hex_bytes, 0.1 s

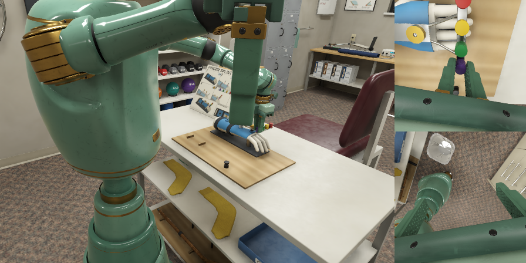R 53 84 284, 0 100 0, -18 0 -98, 110. L 273 473 1056, 1 100 1, 45 0 -90, 16. Base. Camera 620, 1 42 91, 100 -3 0

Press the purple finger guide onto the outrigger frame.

800800800800800800000800800800800800800BE7800800800
